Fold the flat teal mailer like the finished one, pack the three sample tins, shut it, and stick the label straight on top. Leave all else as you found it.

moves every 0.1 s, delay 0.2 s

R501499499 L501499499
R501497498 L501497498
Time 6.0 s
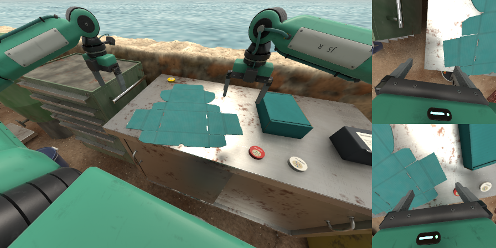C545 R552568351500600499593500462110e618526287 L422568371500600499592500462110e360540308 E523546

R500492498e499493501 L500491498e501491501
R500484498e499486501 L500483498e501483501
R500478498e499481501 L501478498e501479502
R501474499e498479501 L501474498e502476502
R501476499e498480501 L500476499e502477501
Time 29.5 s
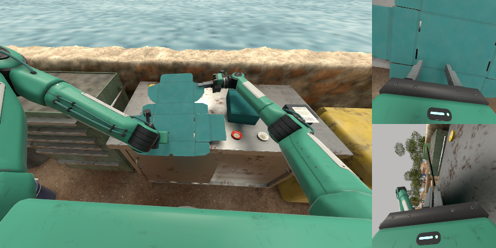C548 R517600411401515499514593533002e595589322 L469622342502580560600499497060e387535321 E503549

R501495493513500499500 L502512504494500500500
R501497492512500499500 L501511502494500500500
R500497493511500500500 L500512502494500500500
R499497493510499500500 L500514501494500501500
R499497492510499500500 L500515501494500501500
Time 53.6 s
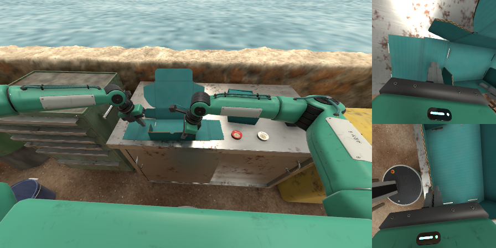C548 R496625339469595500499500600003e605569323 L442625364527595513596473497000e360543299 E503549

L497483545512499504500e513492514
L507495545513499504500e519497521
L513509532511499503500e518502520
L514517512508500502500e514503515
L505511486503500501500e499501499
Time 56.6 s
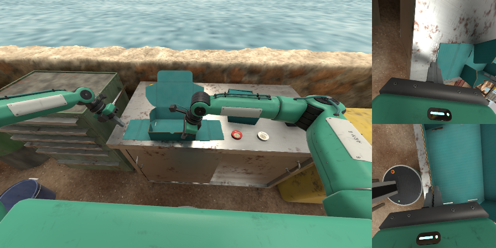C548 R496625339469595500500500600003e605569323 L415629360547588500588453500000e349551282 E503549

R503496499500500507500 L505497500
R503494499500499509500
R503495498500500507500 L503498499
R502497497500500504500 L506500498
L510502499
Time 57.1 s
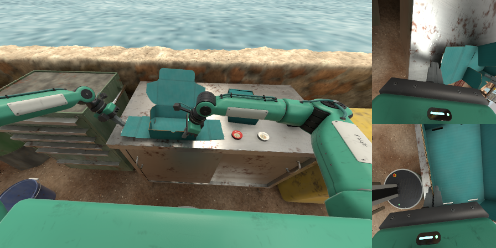C548 R497623339460592500499500600003e610571320 L416628360547588500588453500000e349551281 E503549

R500500499 L511502499
R500500499500500500500 L511500499
R499502499500500496500 L508497499
R497504499500500493500 L508492498500501501500
R496506499500500494500 L515477498500500505500
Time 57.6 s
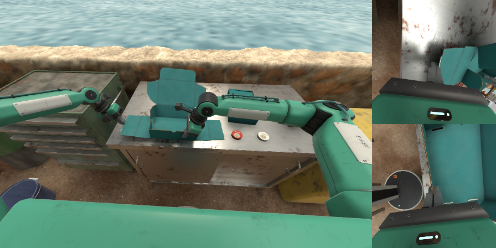C548 R497624339463593500500500600003e609570320 L420629361547588500588453500000e350551284 E503549

R497507499500500497500 L524462498500500508500
R499505499 L532459498500500507500e512478517
L534466499500500503500e513481518
L525478500
L513491499
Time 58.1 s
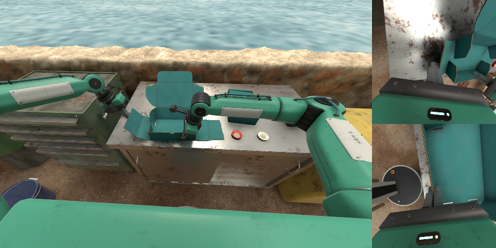C548 R496625339469595501500499600003e605569323 L432613361538592500592462500000e354543290 E503549

L494505499
L478517500
L473525500
L476528499
R500502499 L480530499e497508496
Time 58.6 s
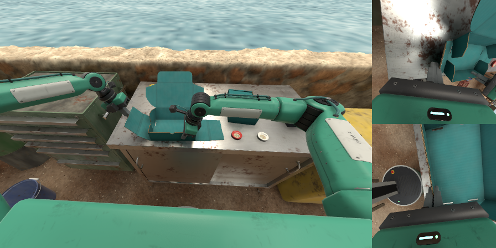C548 R496625339469595500500499600003e605569323 L428617361539592500592461500000e352545288 E503549

R500500499499500500540 L485530499
R500499499500500500540 L492518500
R500499499500500500540 L498505499
R501499498500500500526
L501498498
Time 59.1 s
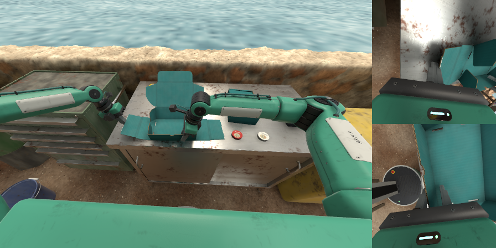C548 R496625339469595500500500600047e605569323 L421629360539592500592461500000e351548286 E503549

hold
R501497499
R501483499e498488502
R502469500500500499500
R508470507500500495500 L501499499
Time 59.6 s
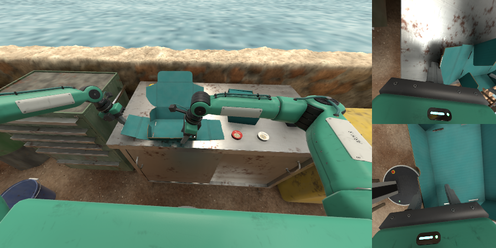C548 R496622338469595500500500600056e605567323 L421629360539592500592461500000e351548286 E503549

R515478516500500490514
R523486525500500487500
R528491530500500486540
R529491531500500486537
R527491529501501487500
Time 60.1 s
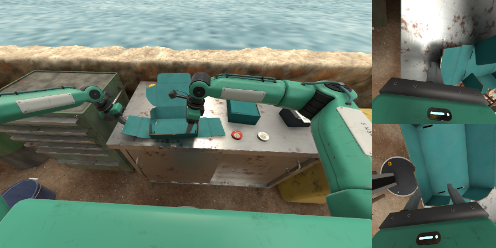C548 R505611349487599500500500600091e603556325 L421629360539592500592461500000e351549286 E503549

R517494517501501492500
hold
hold
hold
hold
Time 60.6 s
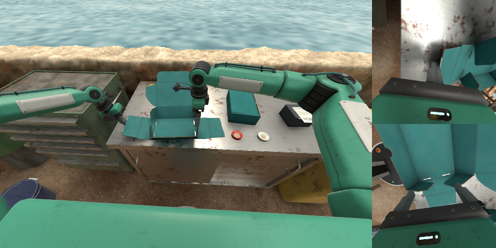C548 R513609358500600500501500600107e601552326 L421629360539592500592461500000e351548286 E503549

hold
hold
R502499498
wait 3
R503503507501497499500e497498501
R506508514501495499500
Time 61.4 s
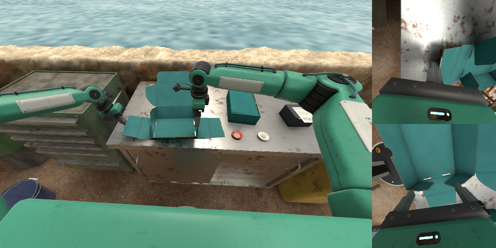C548 R513609357500600500500500600107e601552325 L421629360539592500592461500000e351549286 E503549

R505511510 L501498498500499500500
R502512502 L501498498
R501509497
R501507494499500500477 L500499498500499500500
R501509495
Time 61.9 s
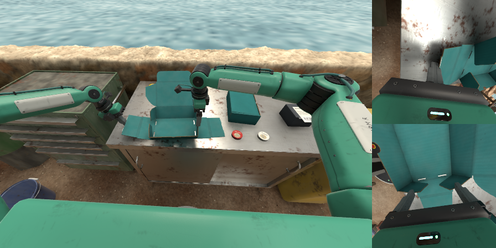C548 R514613362500600502496498600107e600552326 L421628360539592500592461501000e351548285 E503549

R501508498500500500476 L501499499500499500500
R501508498
R501507499500500501485
R501509498 L501499499500499500500
R501507499500500500487
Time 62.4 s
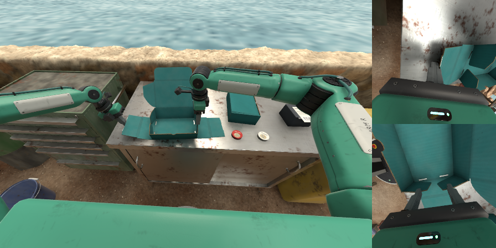C548 R514615361500600500496500600052e601554326 L421628360539592501592461502000e351548285 E503549

R501509499 L500499499
R501507499500500500487 L502496499500499500500
R501509498 L510485499
R501507498 L519473499501500501500
L524470499503500503500e506484508
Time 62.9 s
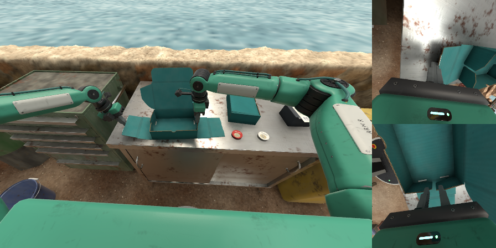C548 R514617361500600500496500600025e601555326 L422626360539592501592461504000e351548285 E503549

R502507498 L524472500505500506510e507482509
L521473501509499510509
R502508497499500500497 L519475500512499513522
L522479500514499510500
R501507496 L526483501516499506525
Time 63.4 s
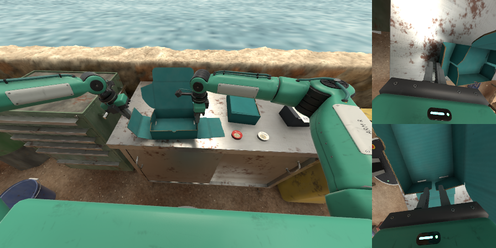C548 R514618362500600502496498600023e601555326 L432611360525596514597475501016e354539288 E503549

L528487501518500503500
L530491501519500501518
L532497501519500500500
L533504500517501500511e514500520
L528510499510501500500
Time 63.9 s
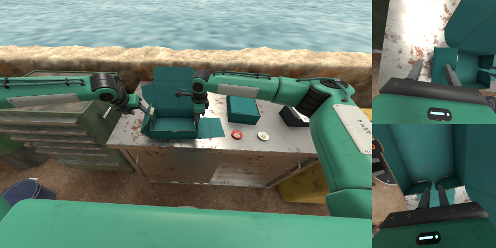C548 R514618361500600501496499600022e601556326 L447606362518587546598482495059e358536293 E503549

L522514499504500500496
L517516500501500500500
L515515499500501500486
L512512499500500502500
L508511499499498504490
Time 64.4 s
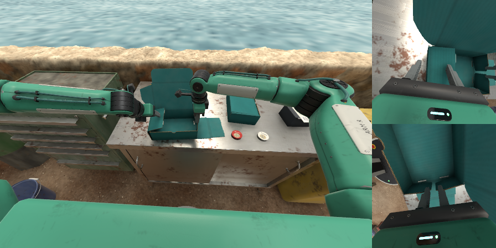C548 R514618361500600501496499600022e600556326 L459613362519582554598482493052e365539304 E503549

L503513498499496505500
L499515498500495507494e517500516
L498518498500495508500
L499520498499496507495
L499522499499497506500
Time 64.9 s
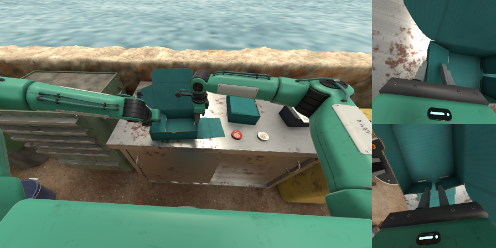C548 R514618361500600501496499600022e600556326 L460621361506583555600493500036e373540312 E503549

L500524499499497504500
L499516500499498502497
L499506500499500501495
L498500499
L496499499500500500490
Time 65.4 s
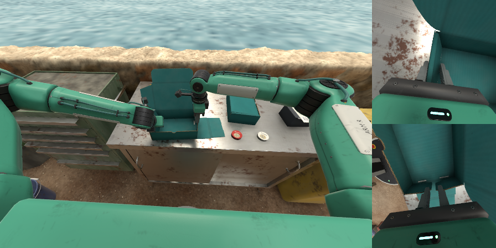C548 R514618361500600501496499600022e600556326 L459628361498584555600500504029e377543317 E503549

L495498499
L496498499500500501490
L497498500500500502490
L499498500499500502492
L500498500500500501493e504495502
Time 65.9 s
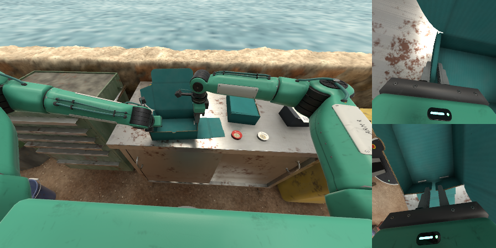C548 R514618361500600500496500600022e600556326 L457628361499584555600499504014e375543315 E503549

L501499500500500501495e502496502
L501498500500501500495e500499500
hold
hold
L501503499500500499508
L501507499
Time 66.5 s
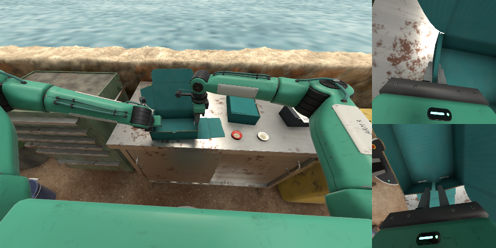C548 R514618361500600500496500600022e600556326 L457628361497584554600501504009e376542315 E503549

L502511499
L502514499
L501516499500500500508
L501517499
L501515500
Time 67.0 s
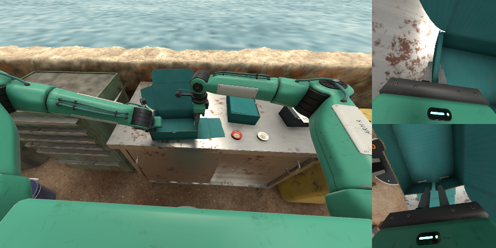C548 R514618362500600501496499600022e600556327 L457630361497584554600500504010e376544316 E503549

hold
L501514501
hold
hold
R501505498 L501512501503501499490
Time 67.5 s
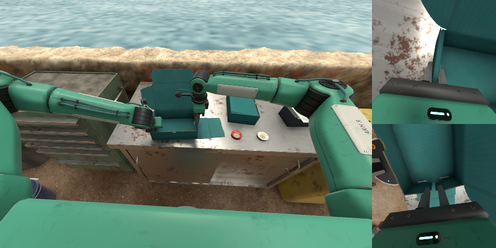C548 R514618362500600501496499600022e600556327 L457631361497585552600501505010e376544317 E503549

R501498498500504500500 L501506501
R502491498500510501500 L501501501e500500500
R504490498501514502500 L501499501e503501501
R507492498502517502500
R510496498502518502500
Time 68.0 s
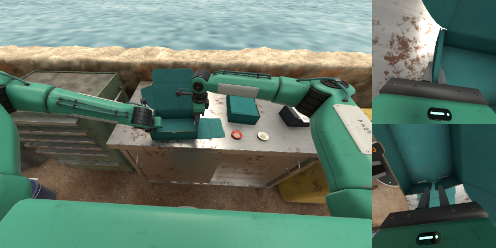C548 R514616361499600501506499600023e602555325 L457630360498585552600500504009e376543315 E503549

R512498498503518502505
R517499498503519502500e517500492
R520500498502518502507e520499490
R523501498502518502500e520499489
R525502497502518502504 L500501499501500500500
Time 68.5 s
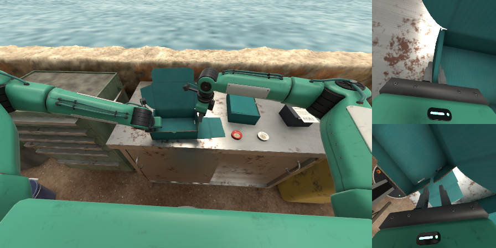C548 R521615360497600507541495591031e611555321 L457630360498584554600500504009e376544315 E503549

R527502497502518502500
R528502497502518502505
R528502498502518502500
R528502498502518502504
R527502498502518502500
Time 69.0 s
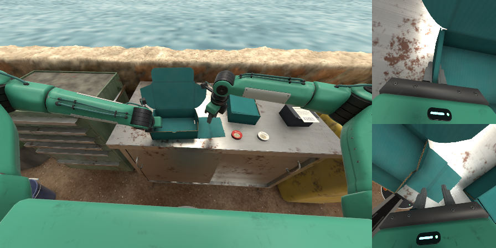C548 R536616359496599512570494572040e623555313 L457630361498584554600500504009e376543315 E503549

R527502498502518502504
R526502498502518502500e518499484
R526502498502518502504
R526501499502519501500
R526502498502519501504
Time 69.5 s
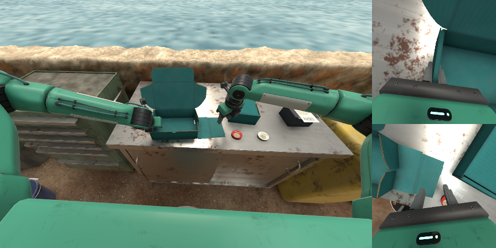C548 R551617359497598517590495543052e634556303 L457630361498584554600500504009e376543315 E503549

R525501498502518502500
R526501499503518502505
R527502499503518502500
R527503500502518502503
R524507502502516502500
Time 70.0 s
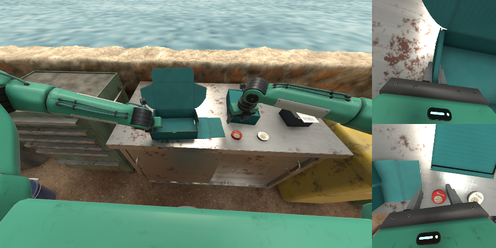C548 R565618359501598522600497508061e643558294 L457630361498584554600500504009e376543315 E503549

R521512506502513501500
R516515513501508500500e500504500
R511514519e495503507
R510508521500497500500e496501506
R513502519500494500500e498500503
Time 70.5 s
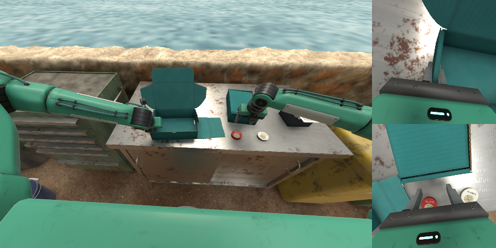C548 R577624364504597524599500485064e645560291 L457630361498584554600500504009e375543315 E503549

R514498518500493500500
R513498515500494500500
R506496505501496500500
R498495493
R496495492
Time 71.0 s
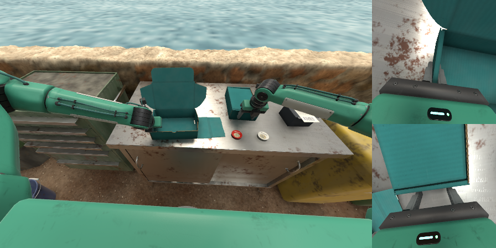C548 R584625373501597524600500494064e645559291 L457630361498585553600500504009e375543315 E503549

hold
hold
hold
hold
hold
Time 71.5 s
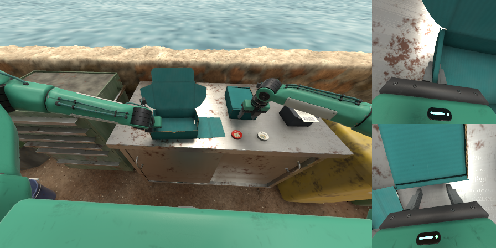C548 R583624371501597524600500495064e645559290 L457630361498584554600500504009e375543315 E503549

hold
R499499499
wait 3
R486501496499498506500
R471504493498495511484
R467505491499494513500
R467504491499494513470
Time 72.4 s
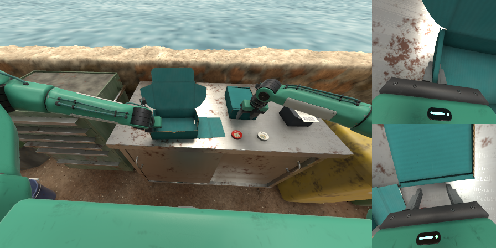C548 R576625370492597522600508499058e645561291 L457630361498584553600500504009e375543315 E503549

R468504491499494513500
R467503492499494514472e497507503
R468504492498494514500
R470503492498495512500
R481502494499497508500
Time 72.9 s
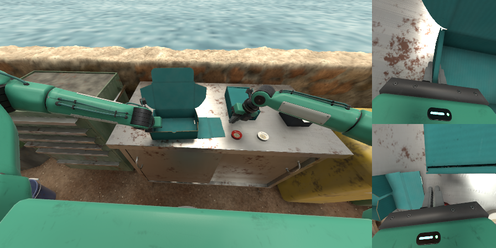C548 R558628366465592518594534509000e644566291 L457630361498584554600500504009e376543315 E503549

hold
hold
hold
R499498498500499503500 L499501500501500496500
R499498497500498507500 L499500500502500493500
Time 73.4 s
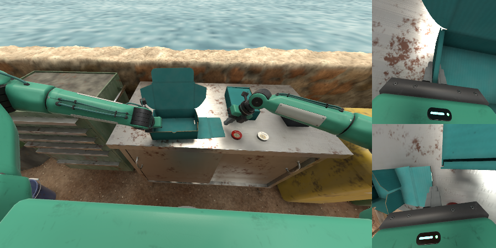C548 R554628364458590516591540511000e643568291 L457630361498584554600500504009e376543315 E503549

R500498498500499505500 L498500499502499492500
R499499499 L499500499501500494500
R494500499 L499501500501500496500
R490502498
R489501499
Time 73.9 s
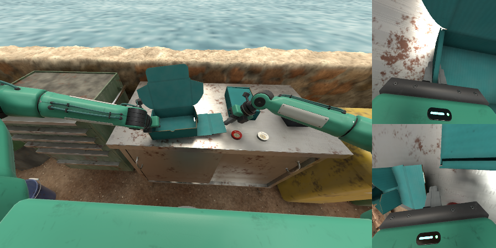C548 R553628364453587515588546512000e644570290 L457630361507584554599489504009e370546311 E503549

R490500499 L500500500502500501500
R492497499 L500500500502500504500
R492492499 L501501500501500507500
R485477498500501495500 L502504500501500507500
R478463498500502490500e484478524 L502506500502501504500
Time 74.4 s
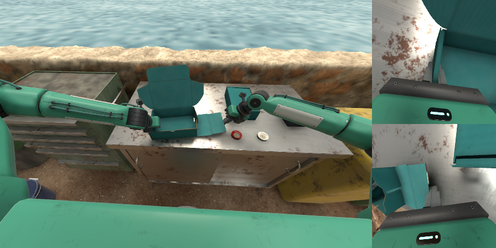C548 R548627364453587515588546512000e642570293 L456630361501585553600496505009e373545313 E503549

R476463501500502487500e476473531
R479471504500502486516 L501505500503500500500
R481477505502502488500
R481480504505502491522
R479484502510502495500
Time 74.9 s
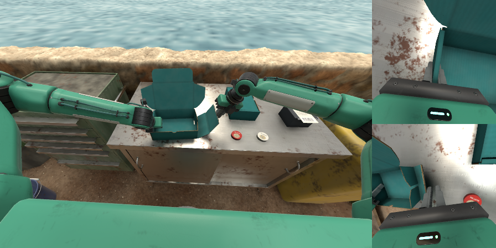C548 R538612365474595518596525509016e632558306 L457631361497586552600501505009e376544316 E503549

R477488500514501498517
R476493499515500500500 L501505500
R474500499515499501512e489502509
R473506499516499500500e486504511
R473510497515499499510e484508512 Le500507501
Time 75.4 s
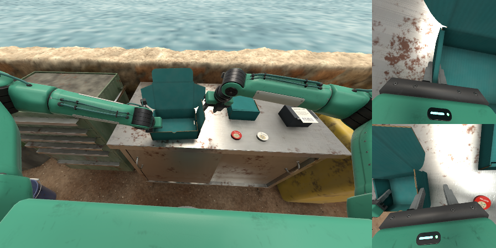C548 R525605366478589540597520511061e625555312 L457631361497585552600501504009e376544316 E503549

R476511498510499500500e485510511
R480514498504499500496 Le503503503
R483516498
R485514498500499500486
R488513497500500499500
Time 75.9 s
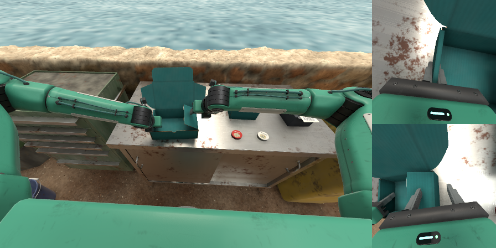C548 R513611365478582553597517514066e616558318 L457630361498585552600500504009e376543316 E503549

R494512498500502497490
R498513498500503495500
R502516499499505493494
R503518498499505492500
R504521498500505492494
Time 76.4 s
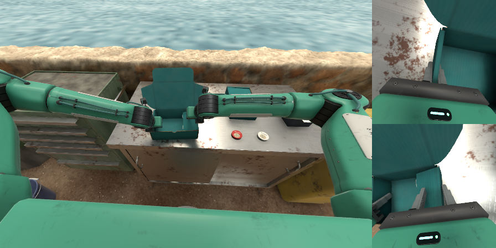C548 R510618364486583554599510510037e609562322 L457630361498586552600500504009e376543316 E503549

R503522499500504493500
R502522500500503496500e490507504
R502513500500501498500
hold
R501501499
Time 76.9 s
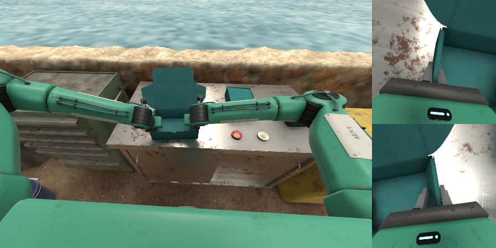C548 R511628364497584555600500504031e603565324 L457631361498586552600500504009e376543316 E503549

R501500499500500500497
hold
R502500500
R504499500
R506497500500500499490
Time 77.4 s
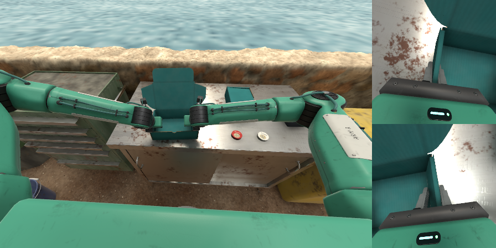C548 R511629364497584555600501504029e603565324 L457631361498586552600500504009e376543316 E503549

R507497500 L500505500
R506499500500501499490
R504498500500501499490
R502498500500500499493
R501498500500500499494
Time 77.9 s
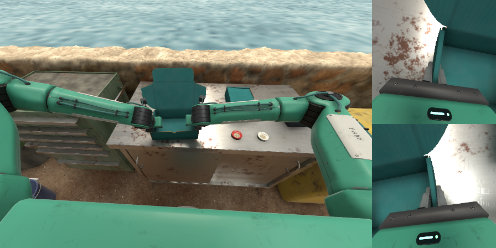C548 R513628364497584554600501504013e605565323 L457631361498586552600500504009e376543316 E503549

R499498499500500500495
hold
hold
R499503499500500500508
R499507499
R499510499
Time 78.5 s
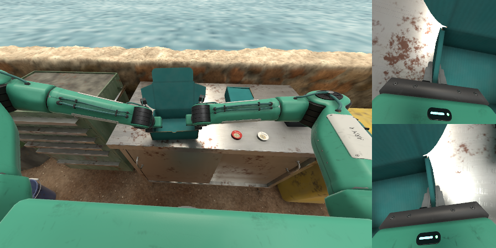C548 R513628364498584555600500504009e605565324 L457631361498585552600500504009e376543316 E503549

R500514499
R500516499500500501508
R500516500
R500515500
hold
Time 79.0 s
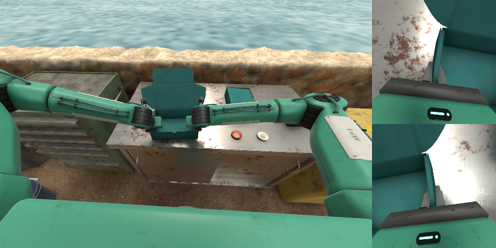C548 R513631364498585553600500504010e605567324 L457631361498586551600500504009e376543316 E503549

R500513501502500500500
hold
hold
R500507502503500500490 L500500502504500500525
R500502502 L501493501
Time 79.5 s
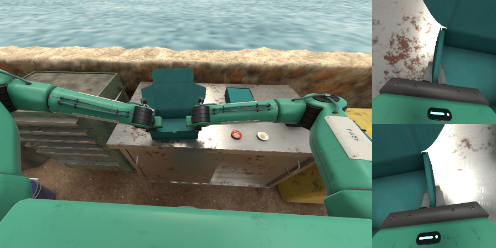C548 R513631364498586552600500504010e605567324 L457631361498586551600500504009e376543317 E503549

R499501502 L501479493
R500501501 L501466482503501500500
L501461476501503500500e490478487
R501502499503501500500e499499501 L502462477499507501500e492475486
L504466483497512503500
